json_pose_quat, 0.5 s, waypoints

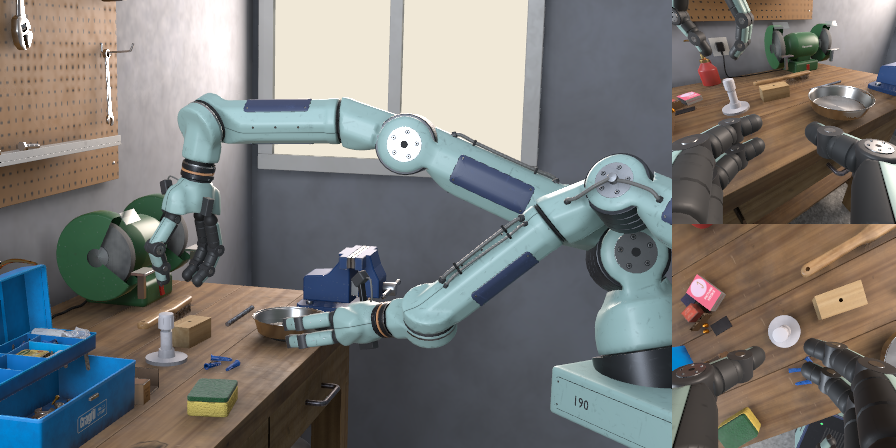R 631 -748 164, 14 -13 -98, -96 -28 -10, 43, tips 0 -33 176, 15 32 178, -15 32 178. L 448 -596 79, 29 -92 -26, -95 -30 0, 48, tips 0 36 177, 15 -34 178, -15 -34 178. Camera 1317 1010 573, -49 -86 -17, -87 50 2
{"right": {"position": [0.631, -0.748, 0.164], "rotation": [0.011, 0.794, -0.600, 0.095], "gripper": 0.043, "thumb": [0.000, -0.033, 0.176], "index": [0.015, 0.032, 0.178], "middle": [-0.015, 0.032, 0.178]}, "left": {"position": [0.448, -0.596, 0.079], "rotation": [0.358, 0.640, -0.468, 0.492], "gripper": 0.048, "thumb": [0.000, 0.036, 0.177], "index": [0.015, -0.034, 0.178], "middle": [-0.015, -0.034, 0.178]}}

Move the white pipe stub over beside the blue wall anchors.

{"right": {"position": [0.648, -0.760, 0.117], "rotation": [-0.012, 0.567, -0.817, 0.104]}, "left": {"position": [0.449, -0.596, 0.078], "rotation": [0.358, 0.641, -0.468, 0.492], "index": [0.015, -0.034, 0.177], "middle": [-0.015, -0.034, 0.177]}}
